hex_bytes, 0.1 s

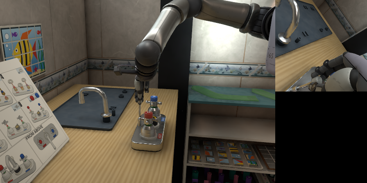R 8 277 813, -3 100 3, -4 -3 100, 7, tips 13 29 104, 21 47 106, 4 49 105, -8 36 46. Base. Camera 396, 0 29 96, 100 -1 0

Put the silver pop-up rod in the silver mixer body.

800800800800800800FFF800800800800800800800800800800800800800800800
